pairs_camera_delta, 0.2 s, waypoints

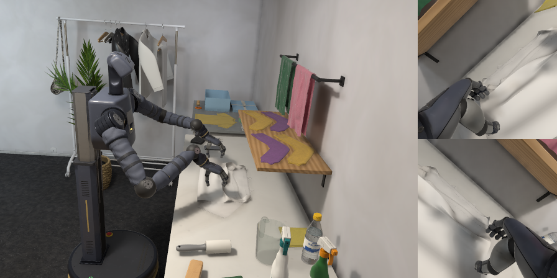R 37 228 1822, 6 93 36, 99 -9 8, 65, tips 15 6 125, 21 89 126, 4 85 125, -13 85 122, -28 86 110. L 39 103 2156, 5 94 34, -99 1 12, 62, tips 15 -7 125, 21 -85 125, 4 -84 126, -12 -85 121, -26 -83 111. Base. Camera 1042, 6 -93 -35

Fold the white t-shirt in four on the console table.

R: position x=-25 y=+5 z=-4 rotation rx=-0.2 ry=-0.5 rz=-0.7 grip=-8 thumb thumb_x=+0 thumb_y=+2 thumb_z=+0 index index_x=+0 index_y=-7 index_z=+0 middle middle_x=+0 middle_y=-4 middle_z=+0 ring ring_x=+0 ring_y=-5 ring_z=+0 little little_x=+0 little_y=-4 little_z=+0 | L: position x=-26 y=+1 z=+7 rotation rx=-0.4 ry=+0.5 rz=-0.5 grip=-6 thumb thumb_x=+0 thumb_y=-3 thumb_z=+0 index index_x=+0 index_y=+5 index_z=+0 middle middle_x=+0 middle_y=+4 middle_z=+0 ring ring_x=+0 ring_y=+4 ring_z=+0 little little_x=-1 little_y=-3 little_z=-2
